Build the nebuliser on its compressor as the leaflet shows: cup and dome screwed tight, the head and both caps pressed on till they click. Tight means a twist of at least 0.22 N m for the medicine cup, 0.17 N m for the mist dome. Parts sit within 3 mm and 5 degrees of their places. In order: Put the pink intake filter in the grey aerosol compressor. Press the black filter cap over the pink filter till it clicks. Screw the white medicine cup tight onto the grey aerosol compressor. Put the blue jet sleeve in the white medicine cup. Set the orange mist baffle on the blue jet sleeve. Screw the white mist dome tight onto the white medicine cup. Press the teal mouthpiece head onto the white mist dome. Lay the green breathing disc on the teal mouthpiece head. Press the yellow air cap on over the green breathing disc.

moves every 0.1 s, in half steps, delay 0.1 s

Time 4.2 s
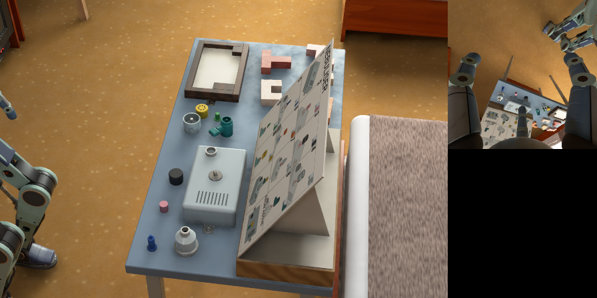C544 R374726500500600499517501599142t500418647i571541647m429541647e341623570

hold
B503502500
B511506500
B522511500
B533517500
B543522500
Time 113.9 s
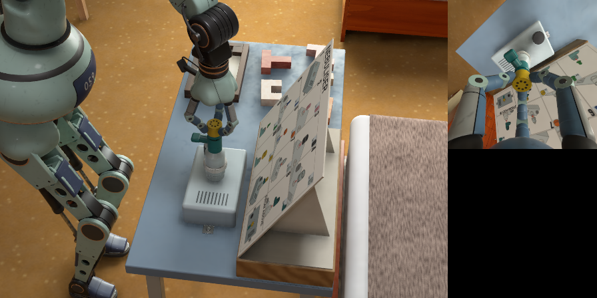C544 R490757532500600500597500526025t500479644i517511643m482510644e437643578

R498514499500534500500t500528484i466479472
R499516502502520501500
R499520502502508501500
R499524502
R499526502i465480474
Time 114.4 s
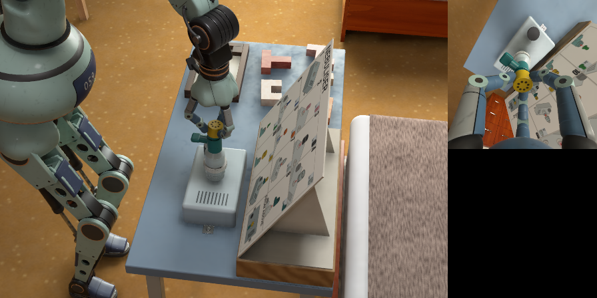C544 R490757531500600500600500506025t500480643i518511644m484512644e437644577

hold
R499524502
hold
Ri465478472
hold
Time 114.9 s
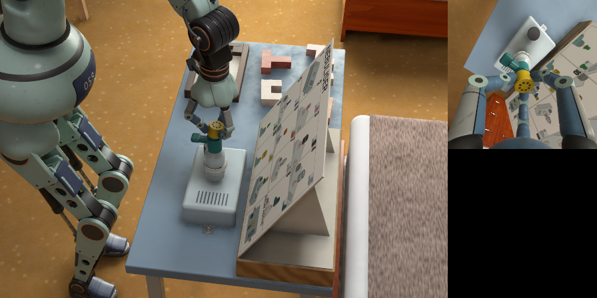C544 R490758531500600500600500506025t500481642i519512644m484513644e437644577

R499516502
R499508502
R500502503
R499496502
R499492502
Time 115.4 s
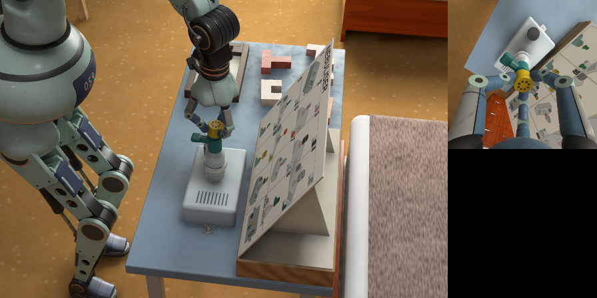C544 R490757532500600500600500506026t500479643i519511644m484512644e437644577

R499488502
R500490500
hold
hold
hold
R500504500
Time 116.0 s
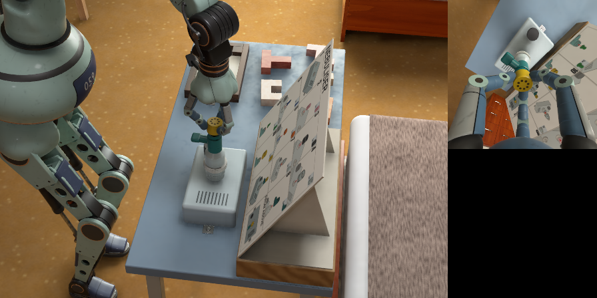C544 R490755532500600500600500506026t500479644i519511644m484511644e436643578

R498508499500502500500
R498512499500516500500t500528483i465480473m532480474
R498512499500530500500
R500512500500536500500
R500510500500534500500
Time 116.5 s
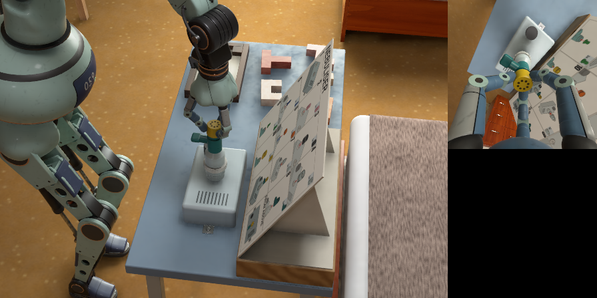C544 R490757531500600500600500491026t500479643i519511644m484512644e437644577

R500510500500520500500
R500510500
R500512500500502500500
R500514500
R500514500
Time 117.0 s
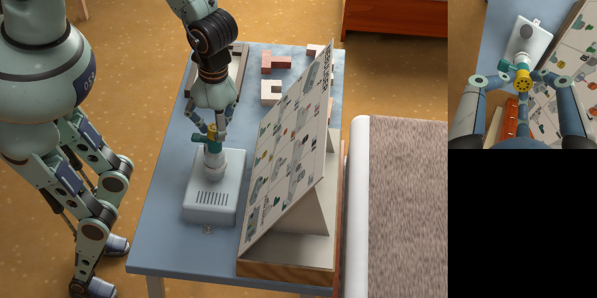C544 R490759531500600500598500478025t500479643i519511644m484512643e437644577

Rt500529483i465480474m531480476
hold
hold
R500504500
R500496500
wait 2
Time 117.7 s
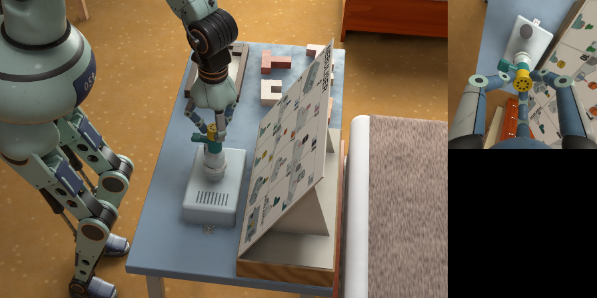C544 R490759531500600501598500478025t500479644i519511644m484512644e437644577

Rt500523487i472484482m525484483
R500500500t500508497i490494496m509494496
Rt500499500i501500500m499500500
Rt500497500i502501500m498501500
R500502500
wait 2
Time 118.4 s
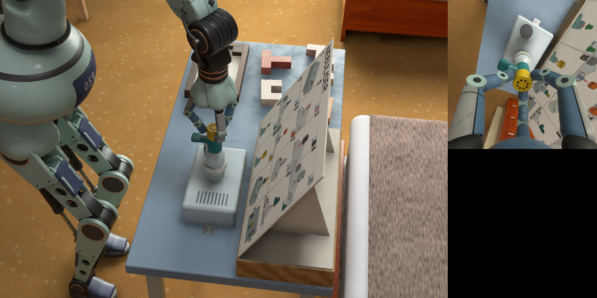C544 R490759531500600500598500478032t500475644i522512645m482513644e437644577

hold
R500482500
R498460499
R491442492
R478436482t500499501i502501501m497501501
R455456463t500497501i503502501m495502501
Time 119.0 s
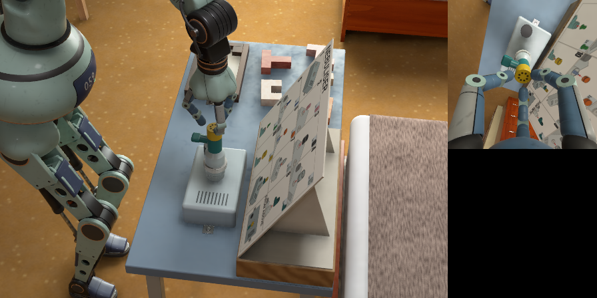C544 R488749530500600500598500478032t500475644i521512645m482513644e433640579

R438482446t500496502i503502501m494502502
R434498442i503502501
R440500447t500498501m497501501
R455500460
R468500473t500499500
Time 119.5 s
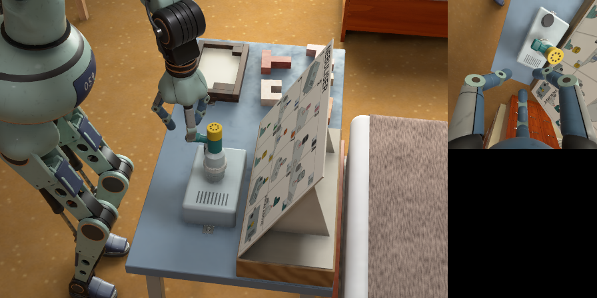C544 R473745517500600501598500478042t500471646i525514646m475515646e426638574

R483500486
hold
hold
hold
hold
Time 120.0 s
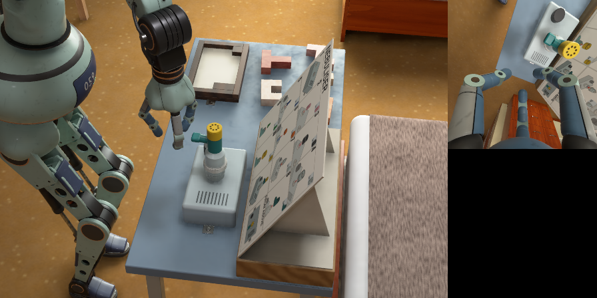C544 R469745514500600500598500478043t500470646i526514646m475515646e425638573

hold
hold
hold
hold
hold
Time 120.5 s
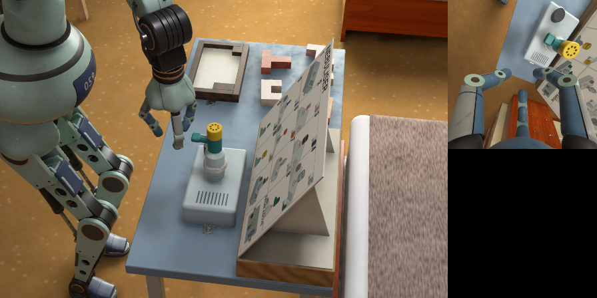C544 R470745514500600500598500478043t500470646i526514646m475515646e425638573

done
